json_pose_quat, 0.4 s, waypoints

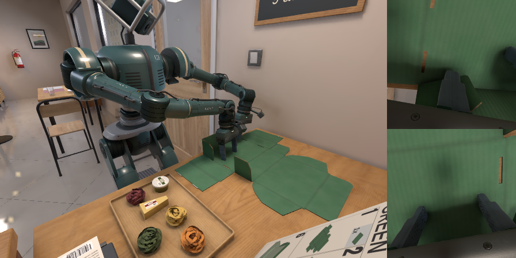R 424 182 816, 15 1 -99, 3 -100 0, 80. L 381 327 831, -1 -21 -98, -9 -97 21, 0. Base. Camera 797 -419 1235, -64 65 -40, 72 69 -2
{"right": {"position": [0.424, 0.182, 0.816], "rotation": [0.002, -0.997, -0.016, -0.073], "gripper": 0.080}, "left": {"position": [0.381, 0.327, 0.831], "rotation": [0.104, 0.994, -0.043, -0.001], "gripper": 0.000}, "base": [0.000, 0.000, 0.000]}

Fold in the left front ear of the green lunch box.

{"right": {"position": [0.425, 0.181, 0.804], "rotation": [0.006, -0.997, -0.016, -0.072]}, "left": {"position": [0.399, 0.373, 0.833], "rotation": [0.046, 0.998, -0.043, -0.001]}}
